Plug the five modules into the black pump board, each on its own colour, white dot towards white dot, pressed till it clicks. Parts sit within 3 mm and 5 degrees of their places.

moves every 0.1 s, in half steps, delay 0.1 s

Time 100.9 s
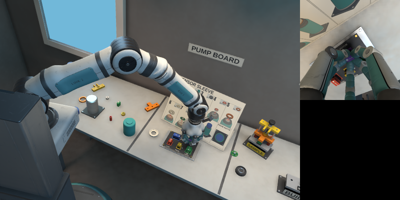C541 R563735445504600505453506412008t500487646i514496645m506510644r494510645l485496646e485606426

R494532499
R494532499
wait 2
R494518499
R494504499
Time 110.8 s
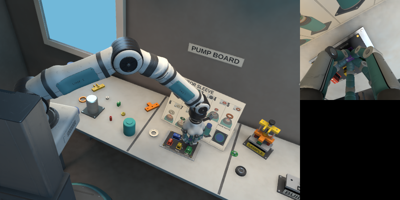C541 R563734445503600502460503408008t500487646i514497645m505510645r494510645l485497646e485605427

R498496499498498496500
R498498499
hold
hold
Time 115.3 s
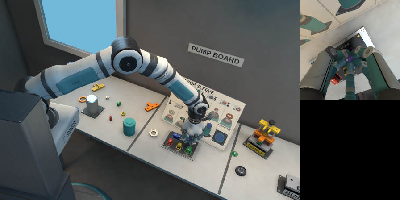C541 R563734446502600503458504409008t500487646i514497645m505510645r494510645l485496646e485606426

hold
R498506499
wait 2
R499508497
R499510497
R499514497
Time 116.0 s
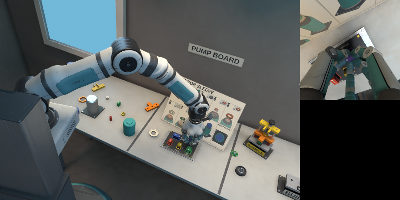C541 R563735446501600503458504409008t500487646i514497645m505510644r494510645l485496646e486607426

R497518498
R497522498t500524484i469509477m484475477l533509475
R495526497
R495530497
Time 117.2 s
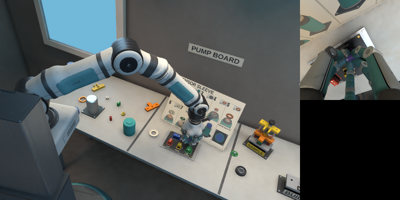C541 R563735446501600504458504409011t500486646i515496646m506511645r493511646l484495647e486607426

Ri500500499m500500499r500500499l500500499
Rt500500499i500500499l500500499
Rt500497499i502500499m501501499r499501499l498499499
Rt500493500i505498500m504504500r496505500l495498500
Rt500493500i507497501m506506501r495506501l494498500
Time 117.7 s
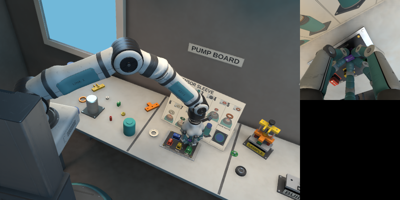C541 R562736446501600503458504409017t500482646i518495645m507513644r491513645l482494646e486607426

R498496499t500497500i505498501m504504502r497504501l497499500
R498482499t500497500i505498501m506506502r497504501l496499500
R497464498t500494501i506498501m507508503r496506501l494498501
R498440499t500491501i509497501m507509501r494508501l491497501
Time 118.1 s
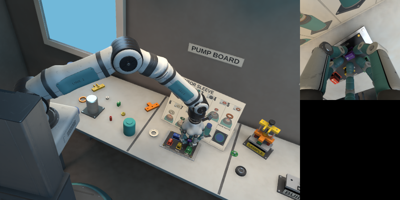C541 R562732446501600503458503409031t500476646i524493646m514519646r487518646l477492646e484604426

R498422499t500489500i510496500m507509500r493510500l489497500
R498412499t500489500i511496500m506509500r493510500l489497500
R498414499i507497500l493498500
R498432499t500496500i503499500
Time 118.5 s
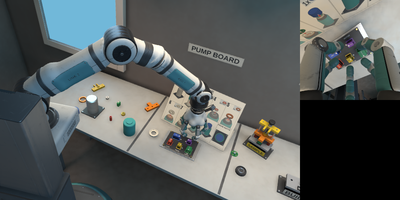C541 R562714446502600503458504409057t500463647i536488647m521529647r479529646l465489647e479594425

R498454499m501501500
R498478499
hold
R498498499
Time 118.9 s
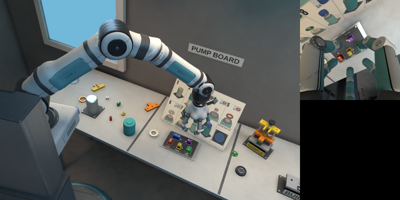C541 R562708445501600503458503409060t500462647i536488647m522531647r478531646l464489647e477591424

hold
hold
hold
hold
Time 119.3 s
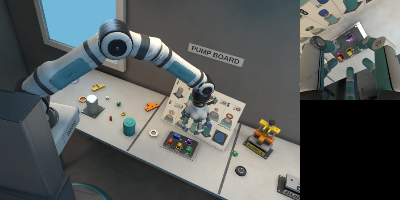C541 R562708445501600503458503409060t500462647i536488647m522531647r478531646l464489647e477591424

hold
hold
hold
hold
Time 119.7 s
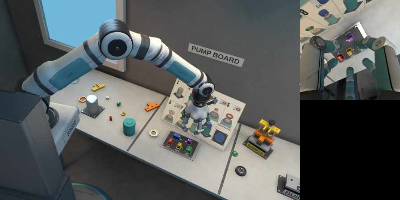C541 R562708445501600503458503409060t500462647i536488647m522531647r478531646l464489647e477591424

done
